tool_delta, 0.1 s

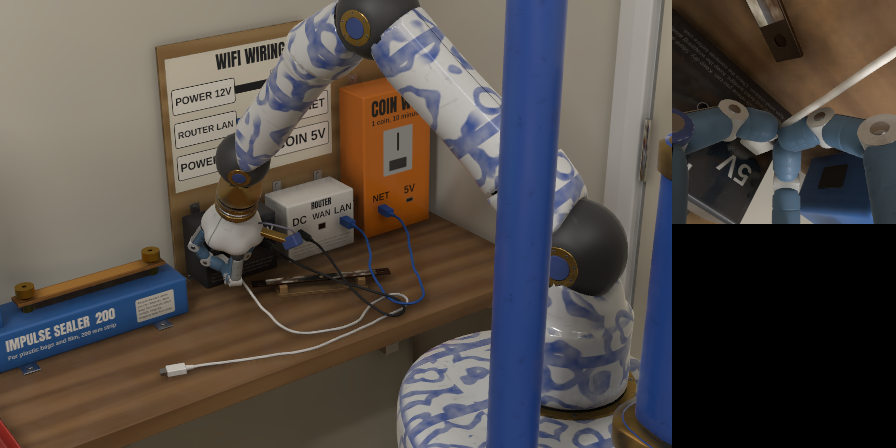R -180 747 1496, -18 88 44, -70 20 -69, 3, tips 0 -13 134, 3 3 132, -8 7 132. Base. Camera 790, -1 41 91, 100 2 0

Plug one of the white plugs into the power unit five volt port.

R489498505500499500497t500509494i491493493m507494494 B500500500
